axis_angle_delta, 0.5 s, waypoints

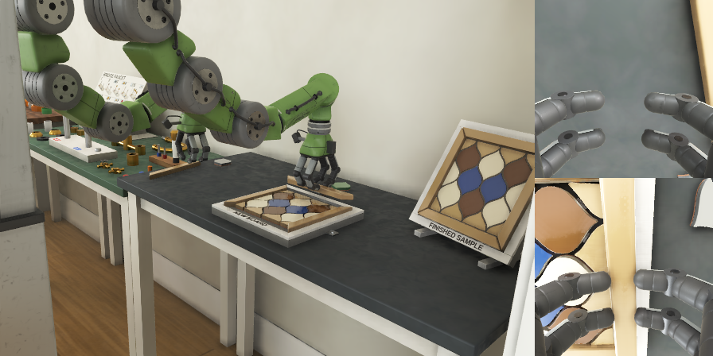R 638 -124 53, 0 0 -100, 100 -1 0, 17, tips 18 -17 129, 18 16 129, -18 16 130, -18 -16 130. L 529 276 58, 0 -1 -100, 18 98 -1, 30, tips 18 23 130, 18 -23 131, -18 -24 131, -18 24 131. Base. Camera -346 -955 463, 67 69 -29, 72 -69 3

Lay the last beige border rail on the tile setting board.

right position: 0.0 0.0 0.0; rotation: 0.61 -0.76 0.21 0.2; gripper: 0.2; thumb: 0.0 0.8 -0.5; index: 0.0 -1.4 -0.8; middle: 0.0 -1.5 -0.8; ring: 0.0 1.5 -0.8
left position: 1.1 10.9 -2.2; rotation: 0.04 0.01 1.00 20.4; gripper: 3.1; thumb: 0.0 0.0 0.1; index: 0.0 0.0 0.0; middle: 0.0 0.0 0.0; ring: 0.0 0.0 0.0
base: 0.0 0.0 0.0
